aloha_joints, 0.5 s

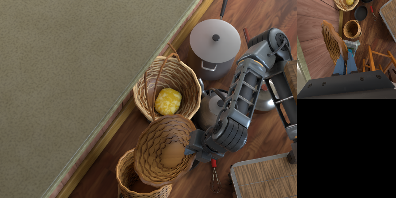R joints 84 104 -57 133 102 -101 -10, 661 -148 900, 31 -18 -93, -84 41 -35, 11. Torso joints 14. Camera 899 264 2257, -10 -40 -91, -98 20 2
[1.466, 1.820, -0.999, 2.329, 1.784, -1.758, -0.179, 0.11, 0.014]

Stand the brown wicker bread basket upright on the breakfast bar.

[1.498, 1.771, -0.815, 2.127, 1.774, -1.686, -0.817, 0.00, 0.015]
